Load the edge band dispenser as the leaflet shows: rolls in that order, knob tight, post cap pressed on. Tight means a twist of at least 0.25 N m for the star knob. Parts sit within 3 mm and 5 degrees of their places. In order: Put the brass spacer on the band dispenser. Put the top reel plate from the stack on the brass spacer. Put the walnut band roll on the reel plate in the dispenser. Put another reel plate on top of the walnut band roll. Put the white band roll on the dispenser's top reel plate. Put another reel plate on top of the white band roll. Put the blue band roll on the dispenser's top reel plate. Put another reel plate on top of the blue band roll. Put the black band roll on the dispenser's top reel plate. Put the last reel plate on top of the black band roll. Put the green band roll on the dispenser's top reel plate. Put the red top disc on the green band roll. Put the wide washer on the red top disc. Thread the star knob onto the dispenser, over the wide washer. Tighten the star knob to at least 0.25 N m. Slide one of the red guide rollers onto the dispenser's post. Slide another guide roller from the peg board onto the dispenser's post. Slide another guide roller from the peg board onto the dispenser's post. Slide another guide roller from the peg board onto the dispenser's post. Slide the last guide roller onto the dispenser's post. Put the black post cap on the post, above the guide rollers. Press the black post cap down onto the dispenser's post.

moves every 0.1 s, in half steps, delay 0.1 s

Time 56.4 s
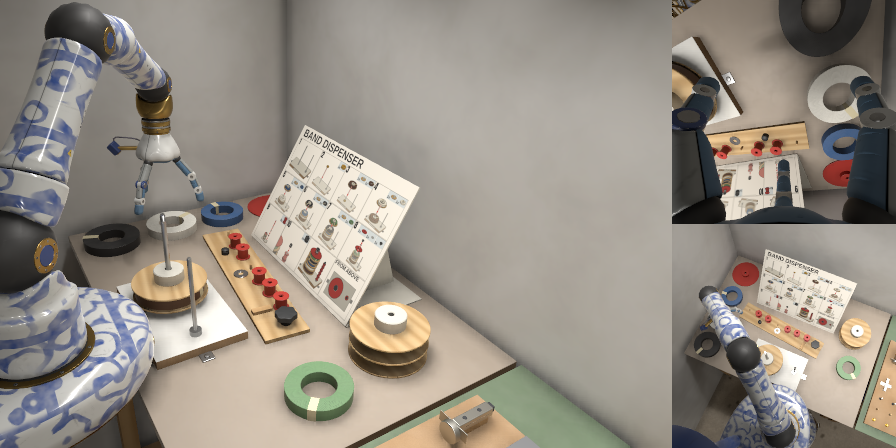C528 R404640541499600490523509597142t500416645i574543645m426542645e404541472

R460558583509440498500
R464556575509446498500t500501500
R467548566509452498500
R474536551506462500500
R483524535504474499500
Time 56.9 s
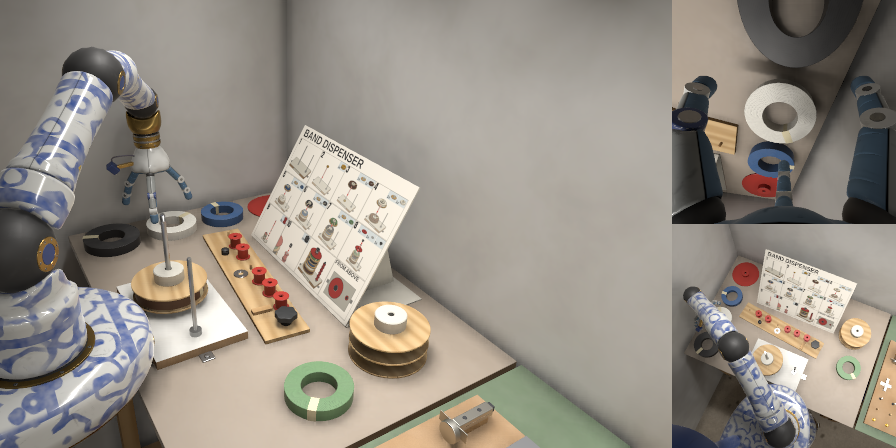C528 R394654561504600497474504596142t500415645i574543645m426543645e401559486

R492512516
R497504505502496499500
hold
hold
R498512500
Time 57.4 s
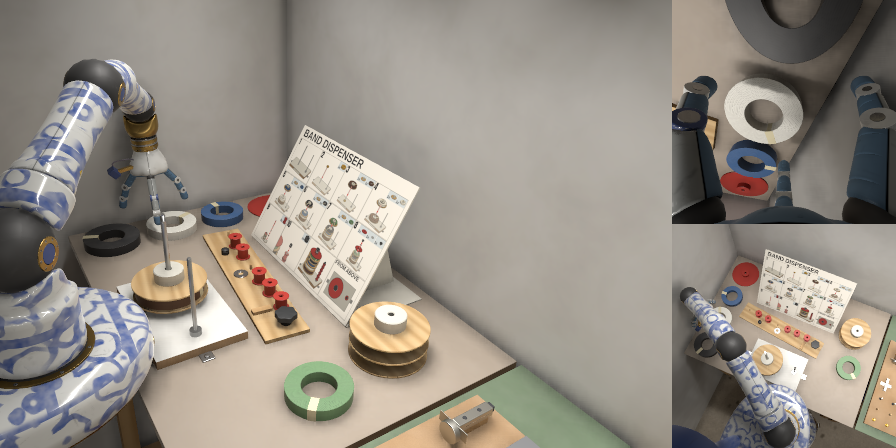C528 R393657564505600499466503594142t500415645i574543645m426543645e399565489

R496526501
R496538501
R498540501t500504502i496497502m503498502
R500532500t500509502i491494501m508496502
R500522500t500512502i488493502m511494502
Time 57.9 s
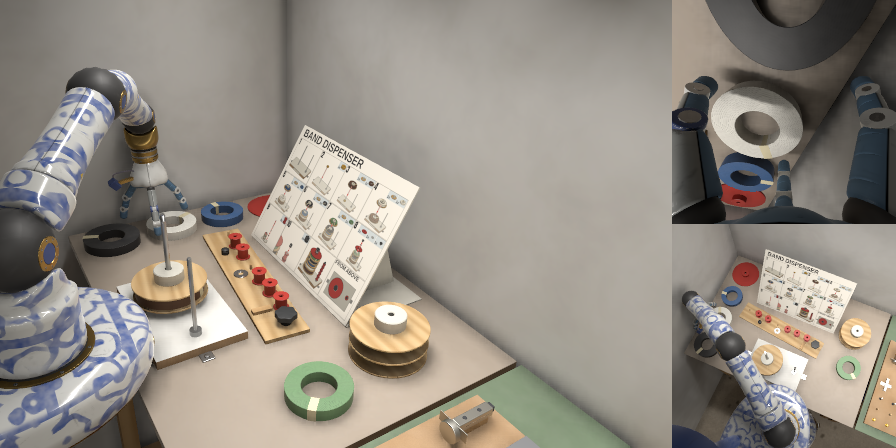C528 R392665564505600499466503594142t500416645i572542646m427542645e399569491

R500512498t500510500i490494500m510494500
Rt500503501i490495500m510494500
Rt500496500i491495499m498500500
Rt500502502i498499501m504496502
Rt500509503i495497502m508493503
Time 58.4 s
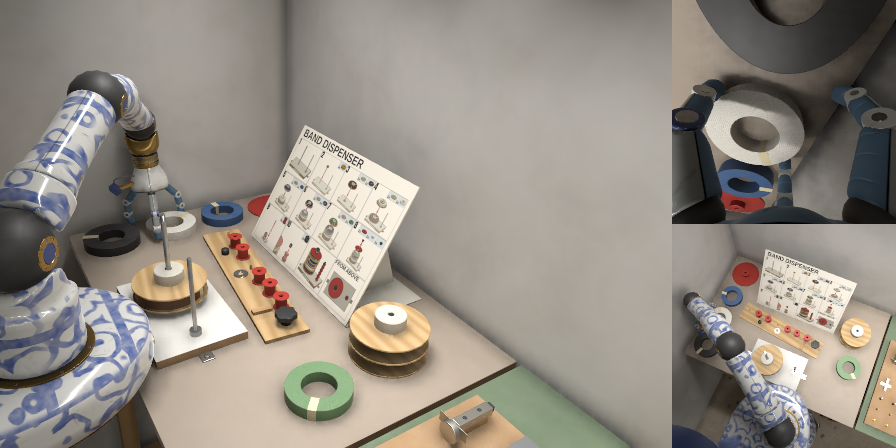C528 R392667564505600499466503594130t500421646i556532647m436539646e399570491

Rt500514503i492495502m515490503
Ri491495502m513490503
Rt500514502i492495500m514487502
Ri496498500m513484502
Rm513483502
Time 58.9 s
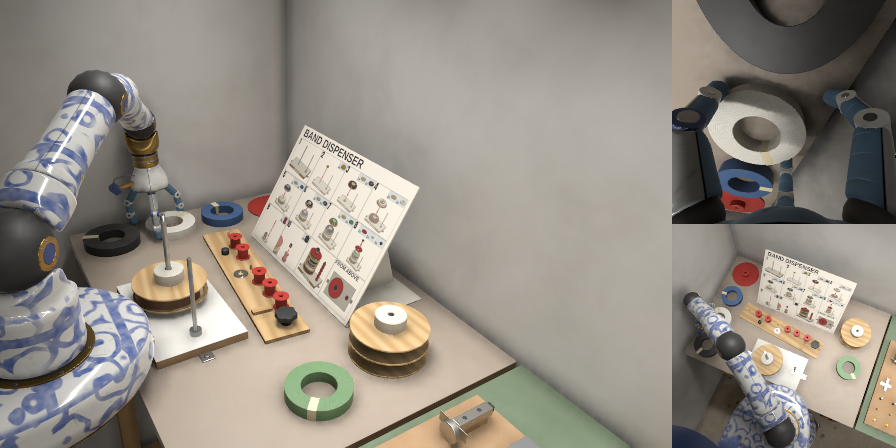C528 R392667564504600499466502594119t500425647i548528648m439540647e399570491

Rt500512502i501500500m512482502
R500500500
Rm511481502
Rm510480502
R500498500500500500500
R500484500
R500468498
R502448490i496498500m513483502
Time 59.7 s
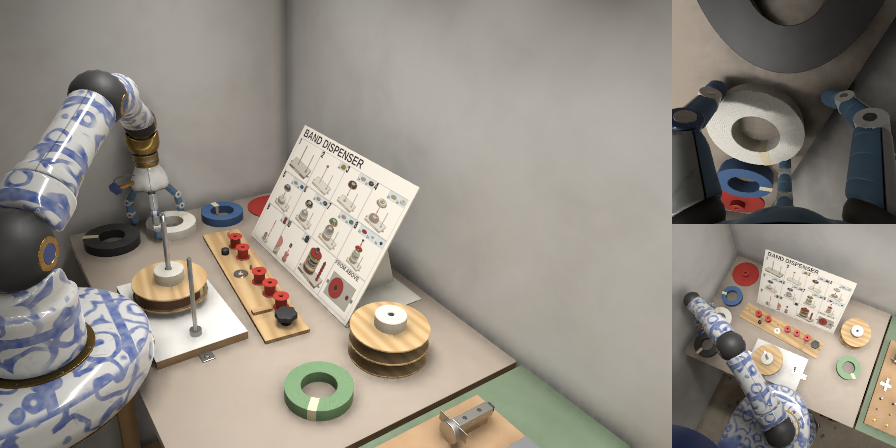C528 R392665565504600499466502594121t500424647i549528648m437538646e399568491

R506434477500502500500
R511426455500504500500
R517426434500506500500
R522428423498508500500
R523430419498508500500
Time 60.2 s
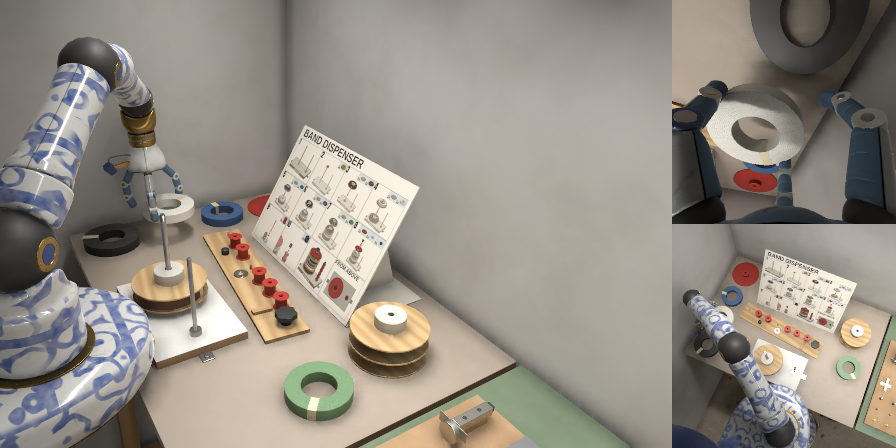C528 R394649556504600500468501595118t500424647i545526648m437538646e402552482

R523432417498506500500
R521432417496506499500
R521432417496506499500
R521432417496506499500
R522434415498506500500
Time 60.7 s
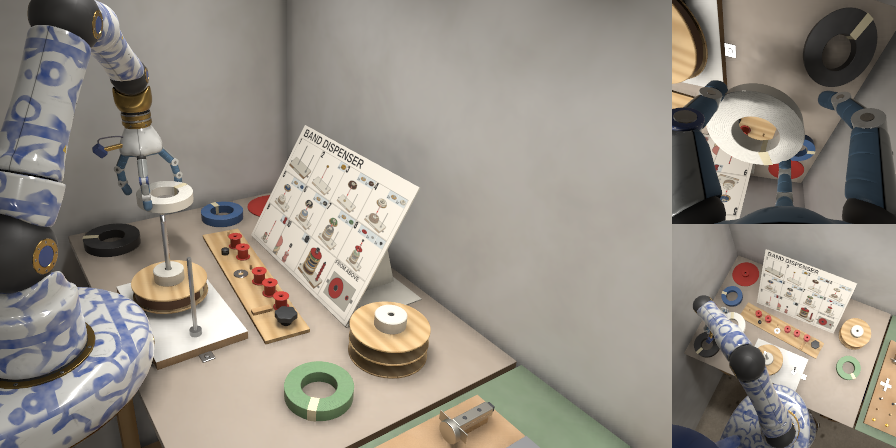C528 R400631534504600500474501597118t500424647i545526648m437538646e404532461

R522438415498506500500
R524440413496508499500
R524446413496508499500
R525454411498506500500
R525462411498506500500
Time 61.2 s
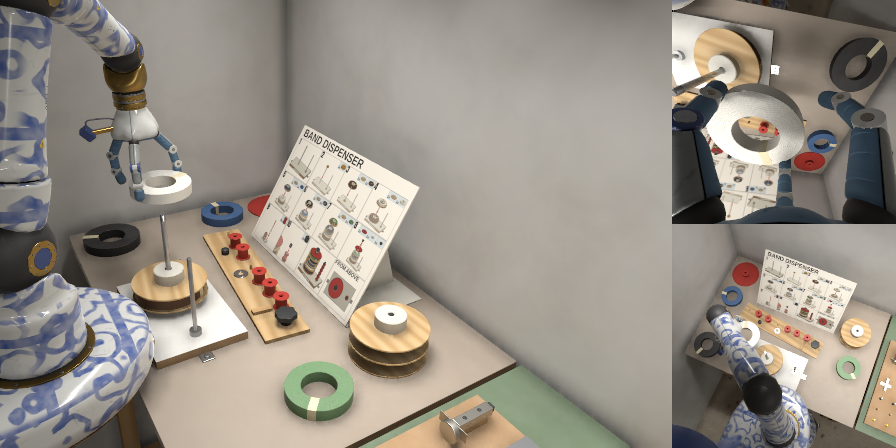C528 R407615511504600499480502598118t500424647i545526648m437538646e401520437

R526476416498506500500
R524490424498506500500
R519510441498506501500
R514526460
R509534482
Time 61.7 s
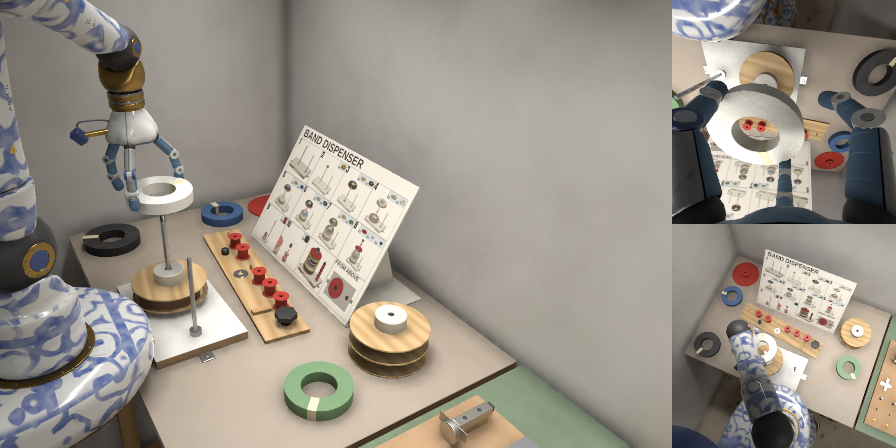C528 R413611490504600500485501599118t500424647i545526648m437538646e395516417

R503532495
R500518500t501512502m512483502
hold
hold
hold
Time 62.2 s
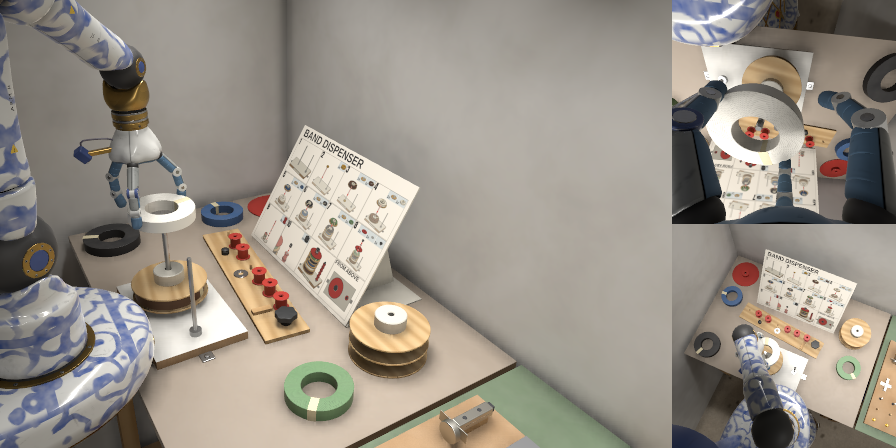C528 R414618488503600499486502599118t500424646i545526648m437538646e396516419

R500498500
R500504500497500495500
R500514500495500488500
R500530500491500485500
R498550500492500483500
R500564502493500486500
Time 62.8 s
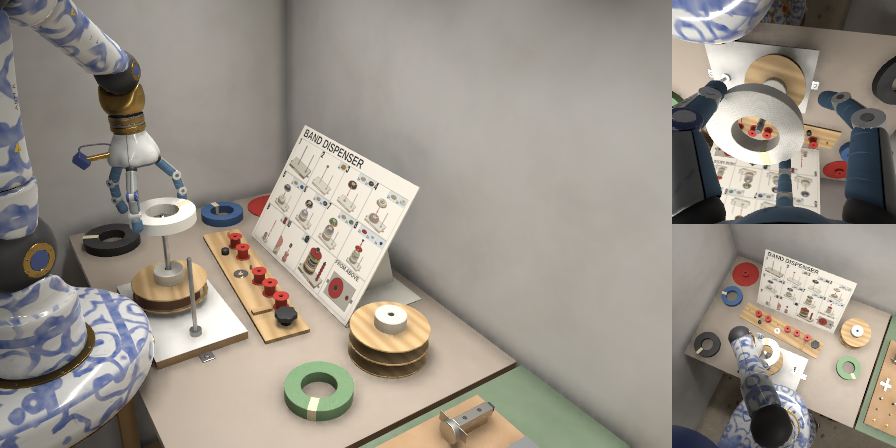C528 R414621488510599495486506599118t500424646i545526648m438538646e397516422

R500572500
R500574500
R500570498t501513502m511483502
R499556498t501513502
R499540498t501513502
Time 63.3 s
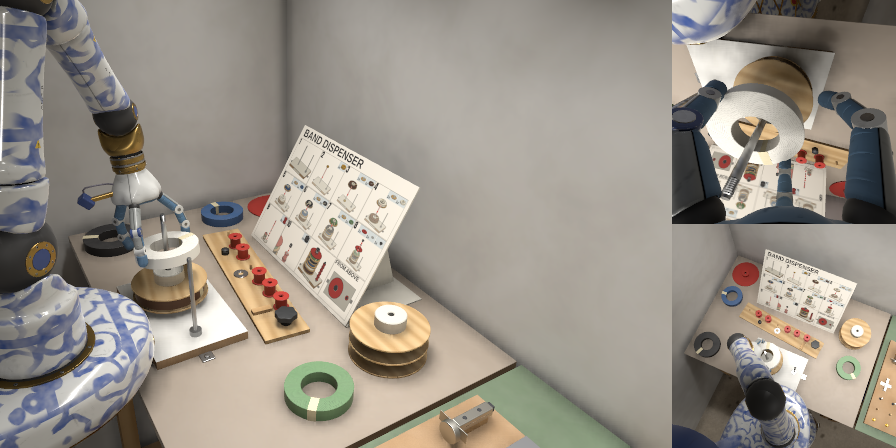C528 R414642488515598492487510599118t500424646i545526648m437538646e403520439

R500528500t501513502
R500524500t501512502
R500522500t501512503
R500520498t501512503
R500516498t501506502m506493502
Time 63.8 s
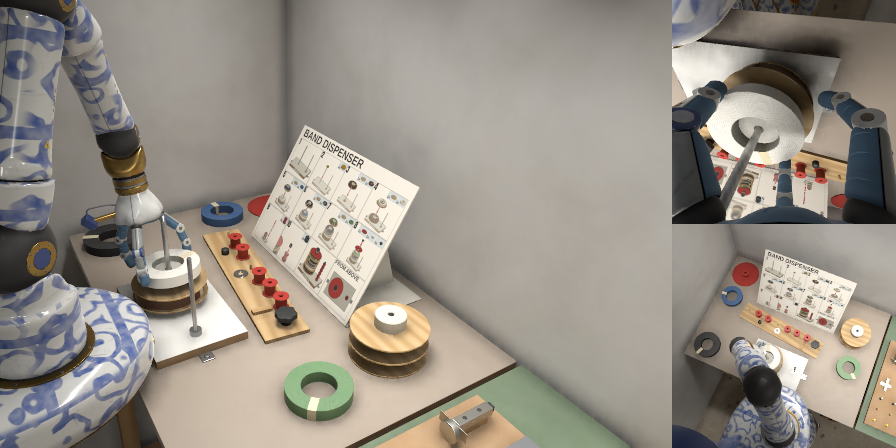C528 R414650488515599492487510599118t500424646i545526648m437538646e404522444

R500506500t500500499m499500500
Rt500499500i501501500m499500500
R500494500t500498500i502501500m498500500
Rt500498500i503502500m498500500
R500496500t500498500i503502500m497501500
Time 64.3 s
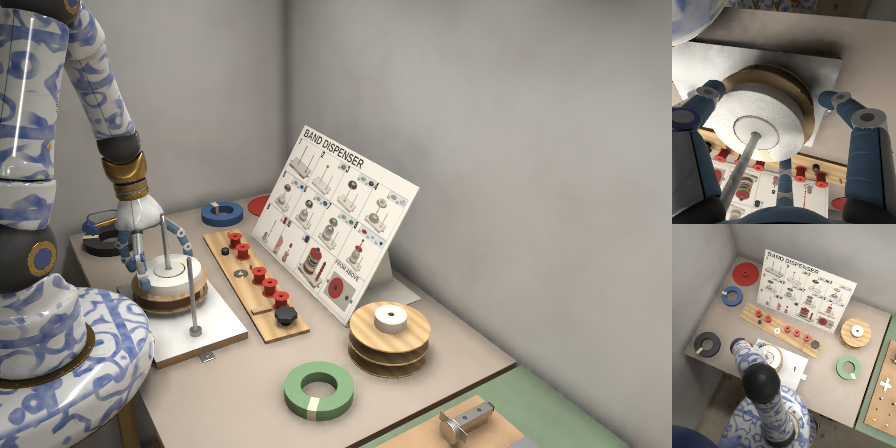C528 R414652488515599492487510599121t500422646i545526648m436539646e404523445

R500496500t500495500i513507500m492503500
Rt500493499i522513499m489505497
R500498500t500493498i524514496m489505495
R500496500t500496499m494502497
Rt500499500i508505497m498500499
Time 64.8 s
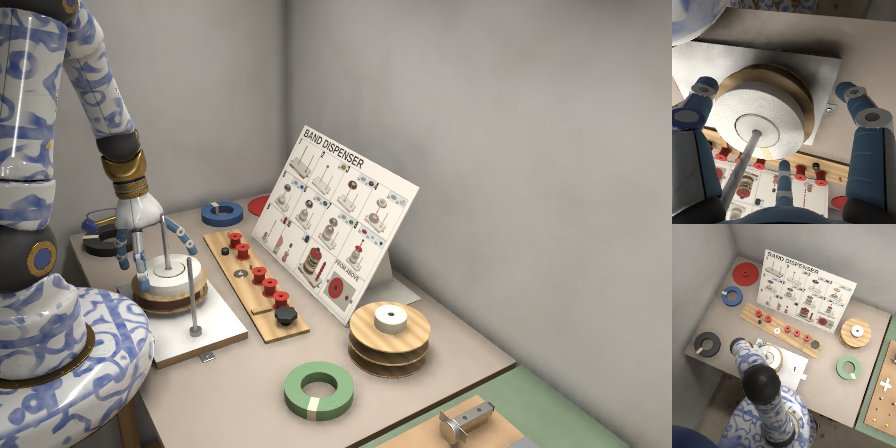C528 R414651488515598492487510599142t500415645i566538648m425544644e404523445

Rm502499501
Rm504498502
Rt500501500
hold
R500490498
R500474500
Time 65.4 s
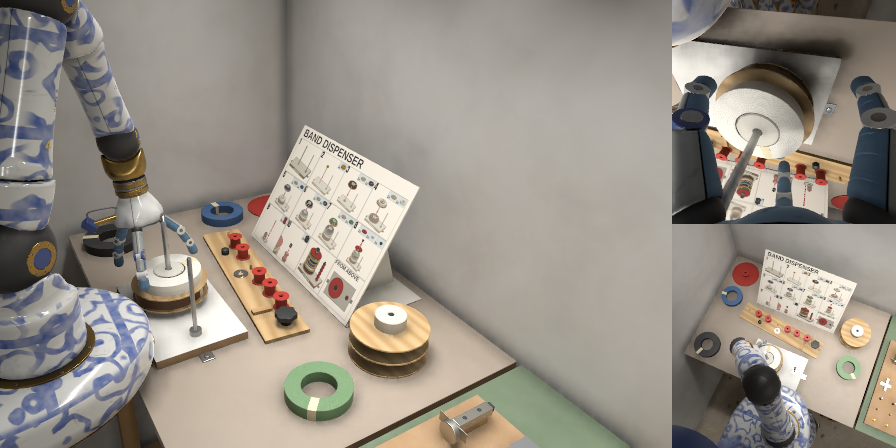C528 R414650488515598492487510599142t500414645i574543645m426543644e404522444

R500452500
R498430500
R498410500
R498396501
R498388501t500506502i494496501m503498502
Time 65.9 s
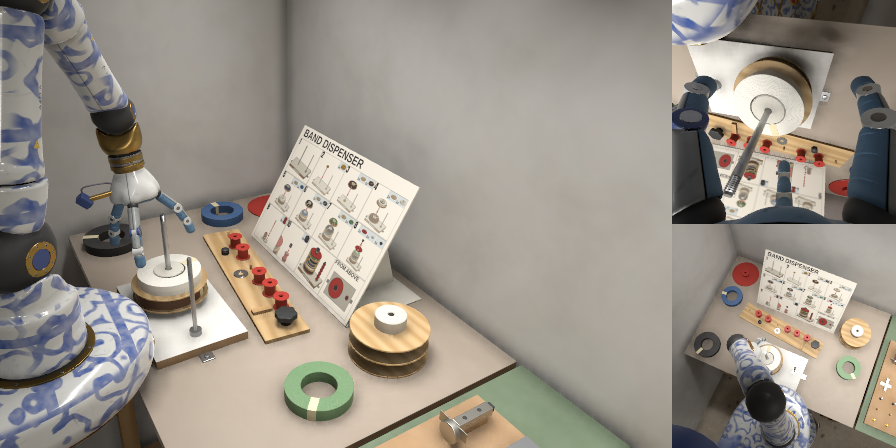C528 R414635488516598493487510599142t500414645i574543645m426543644e400518432

R498386501t500511502i489493502m508495503
R522406495500502502500t500511501i490494501m508495502
R566438484t500508500i490495500m509495501
R599472478501504504500t500507500i490494500m510494500
R605496475501504504500t500508500i490494500m510494500
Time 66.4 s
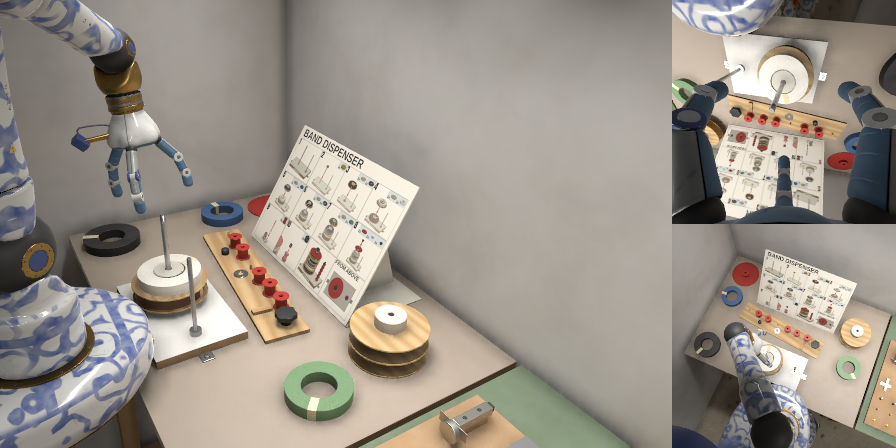C528 R420610487515599493487509599132t500426646i562536647m435538647e395516417

R606508474501504502500t500507500i490494500m510494500
R604512473501502502500t500506500i490494500m510494500
R604516473503502503500t500506500i490494500m510494500
R604518471503502503500t500507500i490494500m510494500
R607524468t500508500i490495500m510494500
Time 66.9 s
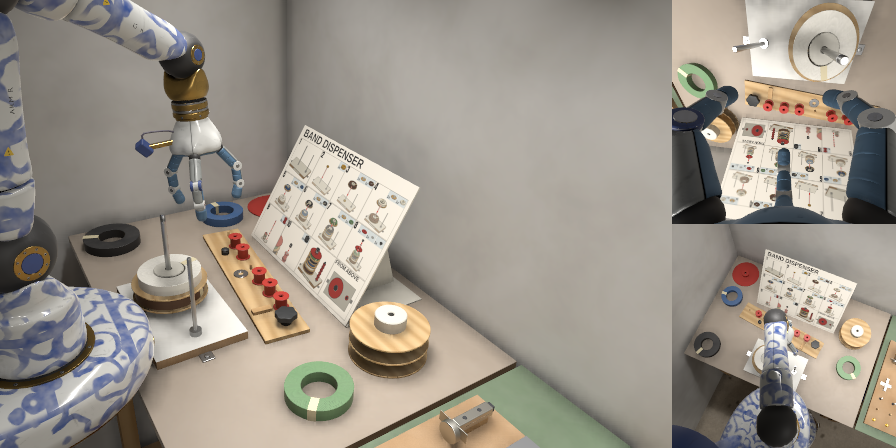C528 R448611480510599495489506599101t500437647i547527647m450529647e400516420

R613532463501500502500t500509500i496498500m510494500
R617538462501500502500t500509500i496498500m504498500
R617542462501498502500t500509500m504498500
R616544460502498500500t500509500
R616546460502498500500t500501500i496498500m504497500e578534534
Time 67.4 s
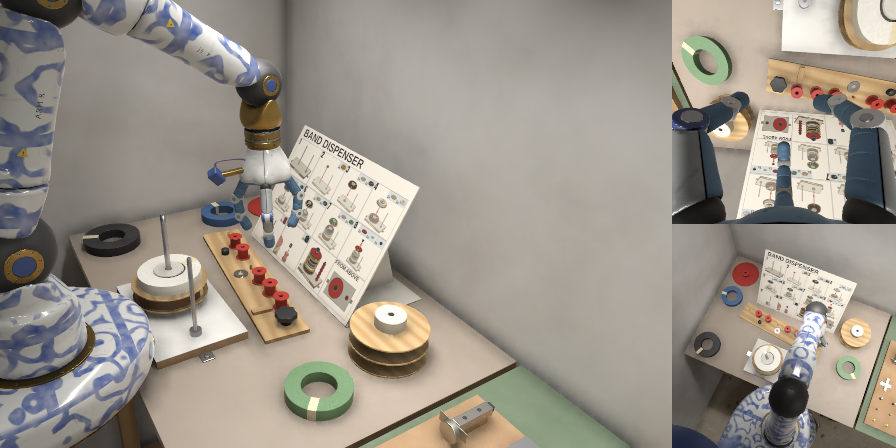C528 R478620471506600496489504599078t500450647i539523647m460523647e416520430

R613544461503498503500t500504500i492495499m509495499e579540531
R606540465t500501500i500499500m501500500e579542520
R599538468502500500500t500506499i497498499m504498499
R595538467502500500500t500502500i504502500m496502500
R595536469502498500500
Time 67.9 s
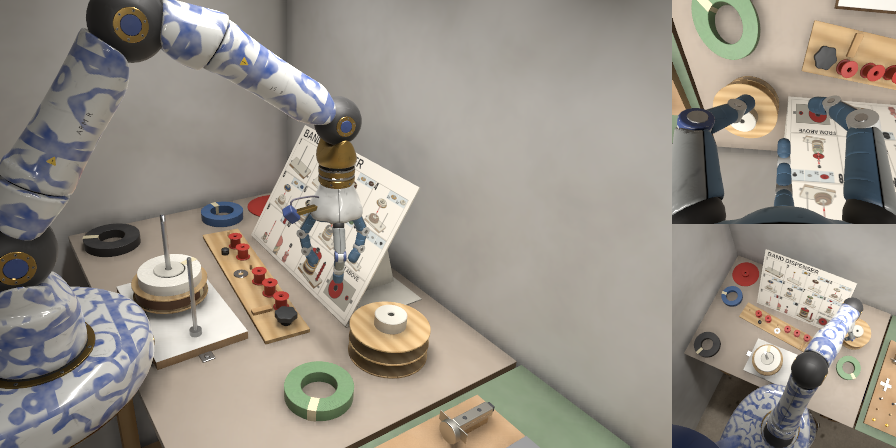C528 R509632460502600498487502599066t500457646i534520646m466520646e442534437

R590536471502498500500
R574532476502500500500
R554524481502500500500
R534514490
hold
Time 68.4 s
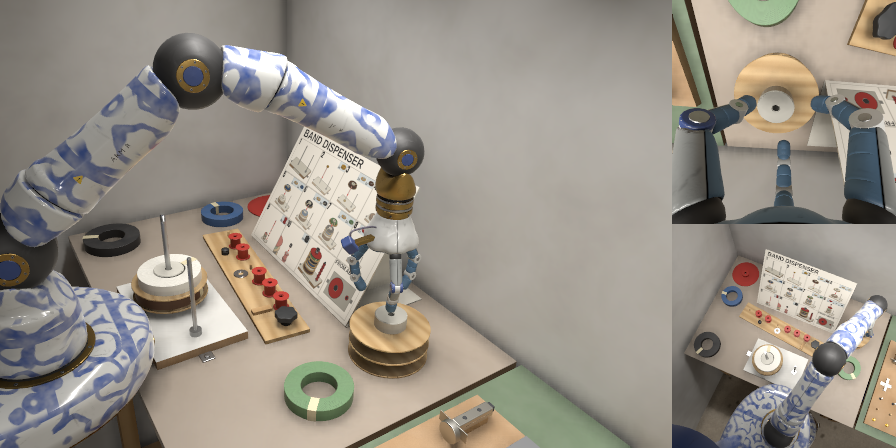C528 R528639454499600500486500599070t500456647i537521646m463521646e455545436

hold
hold
hold
R502514499t500502500i498499500m502499500
R503526497t500506499i493496499m507496499
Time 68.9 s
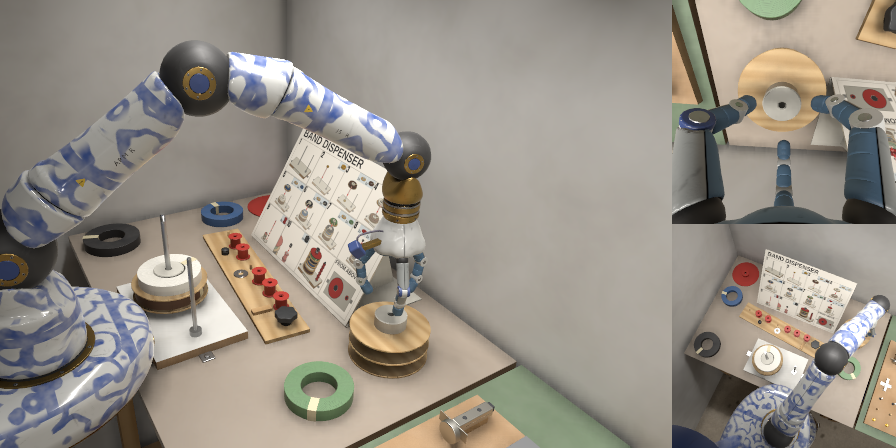C528 R530640454500600500486500599070t500456647i537521646m463521646e456546435

R503536497t500502500i498499500m502499500
R502538499t500506499i493496499m507496499
R500534498t500503501i498499501m502499501
R500522500t500504501i497498501m503498501
R500510500t500504501i497499501m503498501
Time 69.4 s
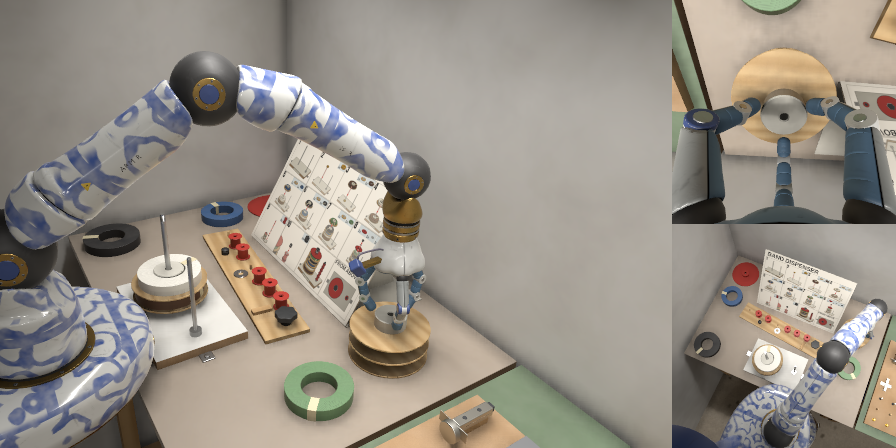C528 R530649454500600500486500599057t500463646i531518646m469518646e459550436

Rt500505500i501501500m504498500
Rt500501500m505498500
Rt500504499i495497499m504498499
Rt500508498i489494498m509494497
Rt500512496i484491495m513491494
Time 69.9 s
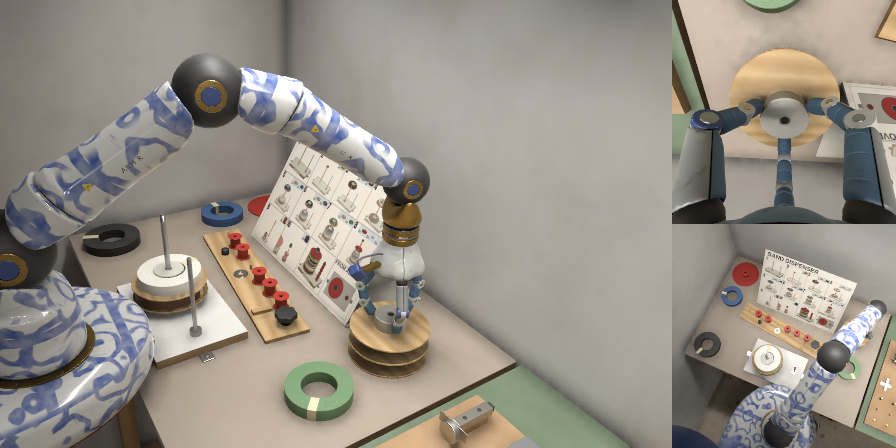C528 R530650454500600500486500599054t500465647i531518647m471517647e459550436

Rt500513496m514491494
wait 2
R500484500
R498466500
R494450500
R485442502
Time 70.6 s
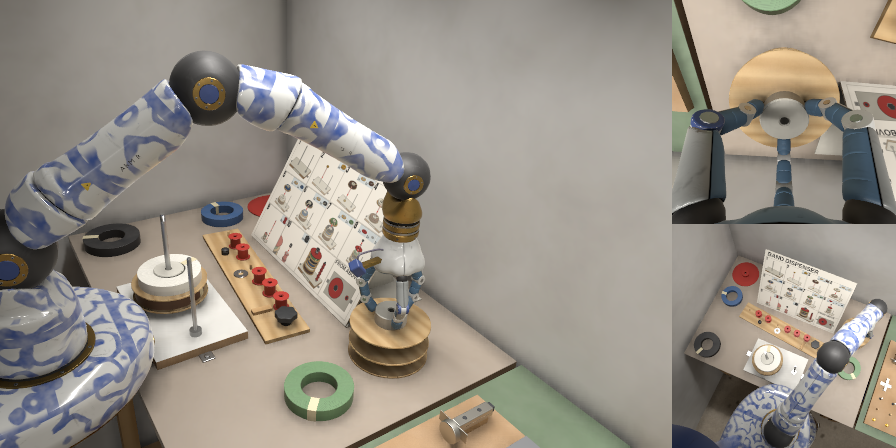C528 R530647454500600500486500599052t500466647i530517646m471516646e458549436

R457444506500498500500
R429448511
R411454516
R406462521500500502500
R405464525
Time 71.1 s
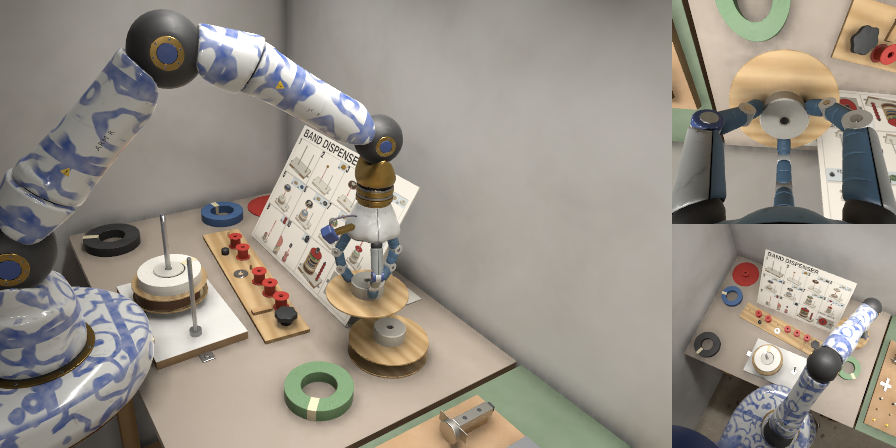C528 R516633456501600500486500599052t500466647i530518646m471516646e445536434

R404464529
R401464532m513491495
R400464534501500504500
R401466532
R401466532
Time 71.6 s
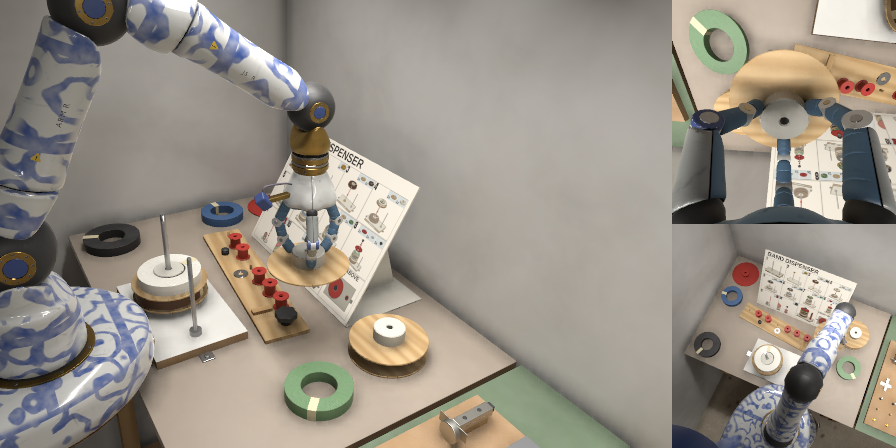C528 R488623464500600501486499599052t500466647i530518646m471516646e421522429

R401466532
R401466532
R401464532
R401464532
R403470531
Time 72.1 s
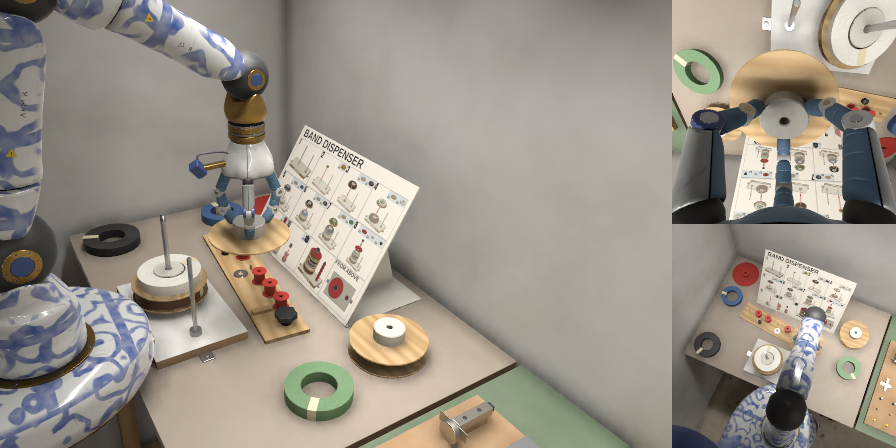C528 R464614471500600501486499599052t500466647i530518646m471516646e407517423

R405476531
R405484531
R405492531500500502500
R412500529
R423506526500500500500
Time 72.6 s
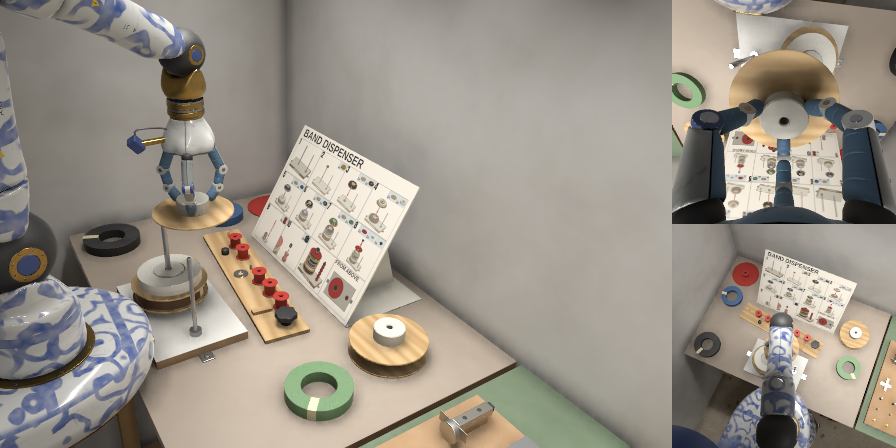C528 R438609479500600500486500599052t500466647i530518646m471516646e396516415

R441508520
R459506514500500500500
R480504507
hold
R500500500500500502500i486491495m513490495
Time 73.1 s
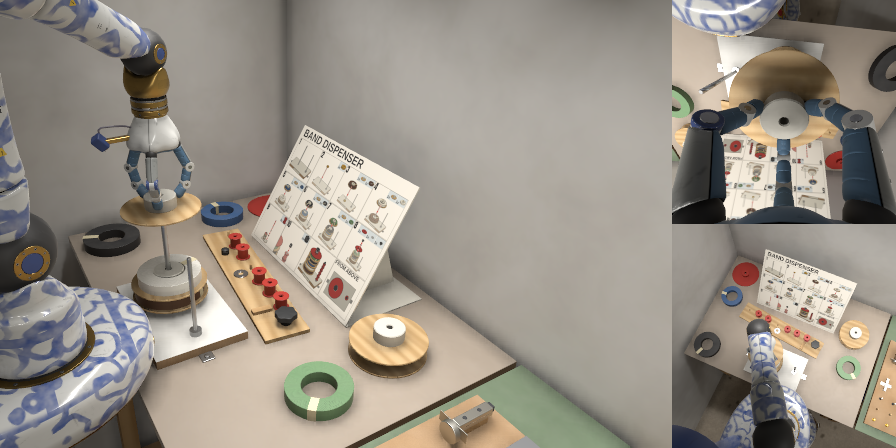C528 R424611484501600500486500599052t500466647i530518646m471516646e394516414

hold
R500500500
R500506500
R502514500500500502500
R501516502
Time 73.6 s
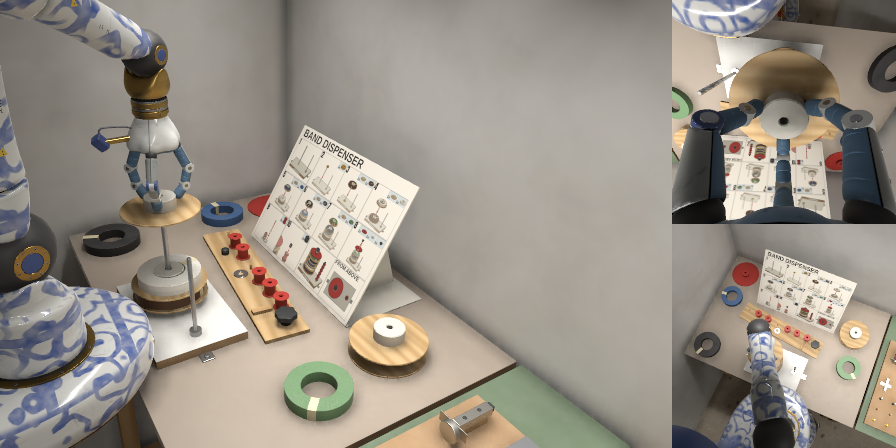C528 R424611484500600500486500599052t500466647i530517646m471516646e394516415

R501514502
R500512500
R500510500
R500506500
hold
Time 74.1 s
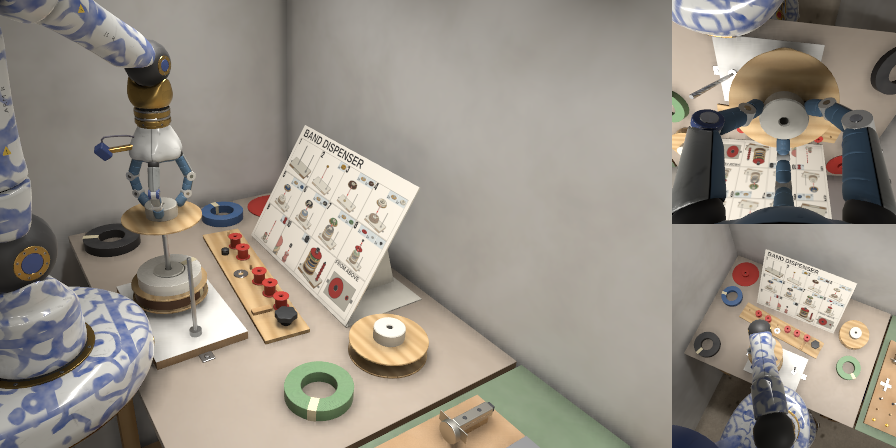C528 R424615484499600500486500599052t500466647i530517646m471516646e396516417

hold
hold
R500512500498500500500
R500528500
R500542500
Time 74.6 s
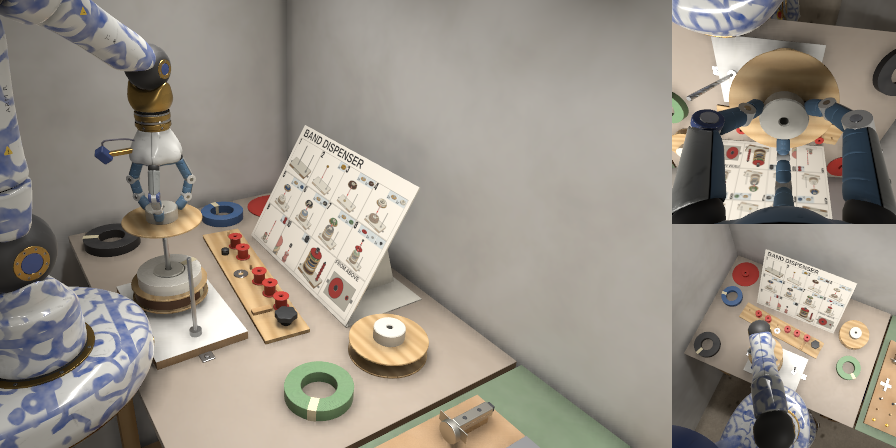C528 R424618484499600499486501599052t500466647i530517646m471516646e396516418

R500552498
R500558498
R500558500i487490495m513491495
R500558500
R500554498
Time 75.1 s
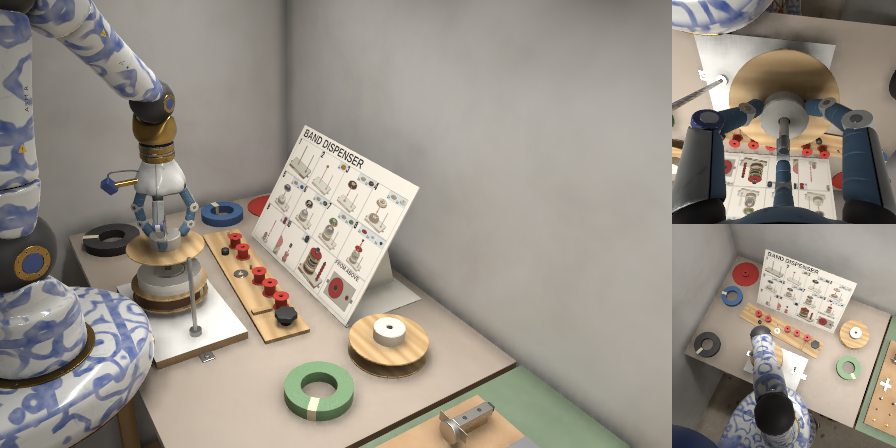C528 R424633484499600499486501599052t500466647i530517646m471516646e402517425

R500542498
R499528498t500509498i490493497m510493497
Rt500503499i497498499m504498499
R500502500t500499500i501500500m499500500
Rt500499500i501500500m499500500
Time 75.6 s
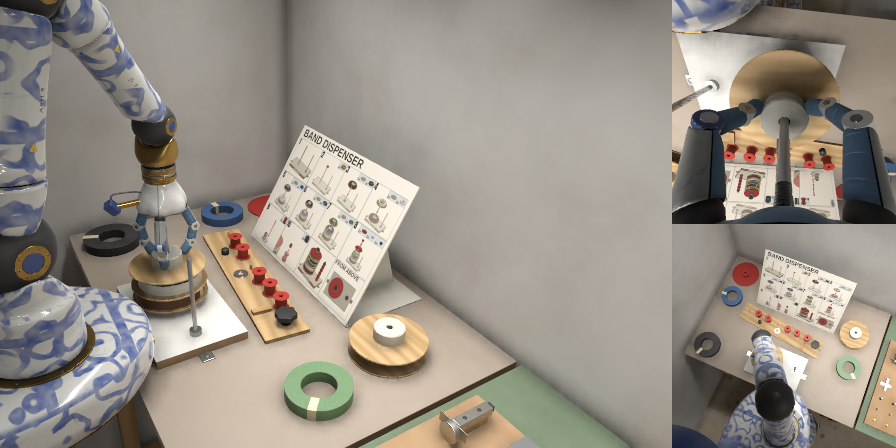C528 R424641484499600499486501599053t500465647i530518646m470516646e406519432

R500496500t500498500i502501500m498500500
Rt500498500i502501500m498501500
R500496500t500494500i505503500m495503500
Rt500493500i505503500m494505500
hold
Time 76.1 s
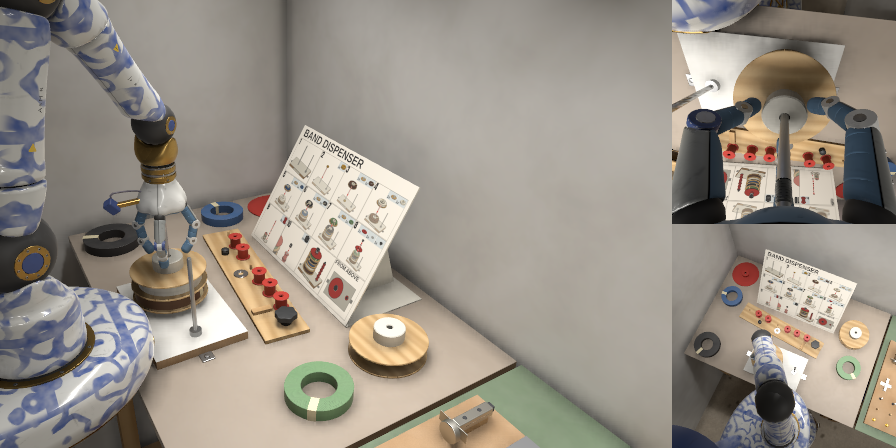C528 R424640484499600499486501599062t500461647i534519646m467518647e405519431

hold
hold
R500482500i501501500
R500464500
R500442498
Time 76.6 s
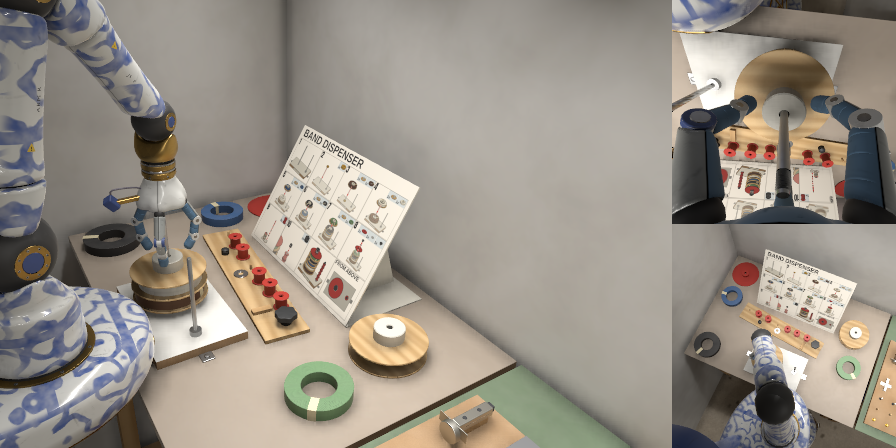C528 R424638484499600499486501599070t500457647i537521646m463521646e405518430

R500426498
R500416500
R500416500
R500432500
R500454500
